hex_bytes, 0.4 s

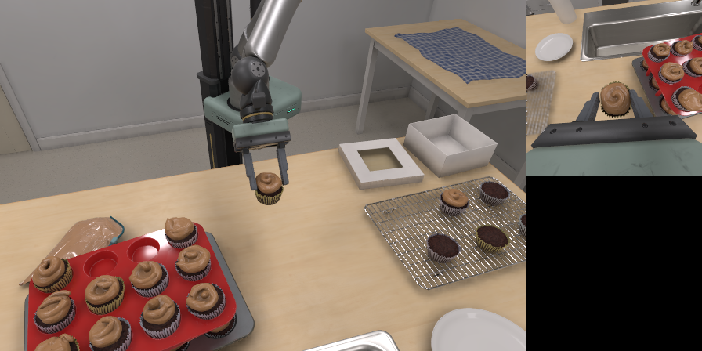R 7 500 580, 17 69 -70, -97 0 -23, 54. Base. Camera 689, -1 64 77, 100 1 0

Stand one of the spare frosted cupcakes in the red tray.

789D0077A5A67F5A4C82E800800800
